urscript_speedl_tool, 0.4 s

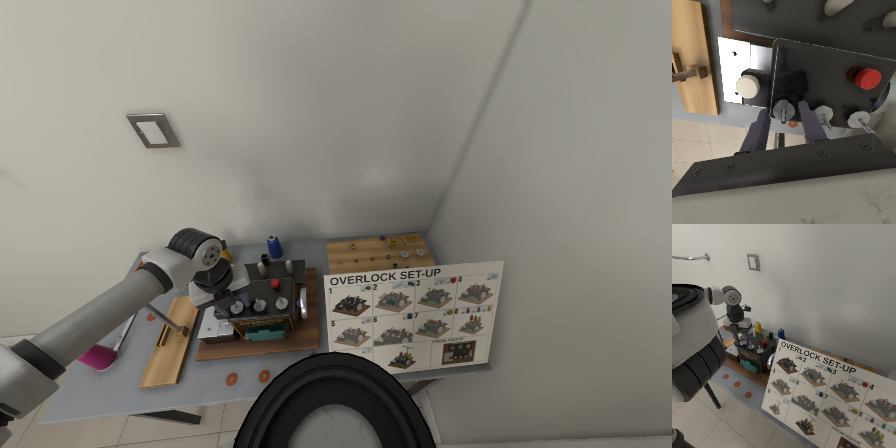R -246 551 252, 0 100 0, 88 0 47, 41. Base. Camera 716, 0 72 69, 100 0 0

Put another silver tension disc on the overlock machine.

speedl(in_tool([0.001, 0.050, -0.088, 0.00, 0.00, 0.00]), a=5)
rq_move(161)
set_base([0.000, 0.000, 0.000])
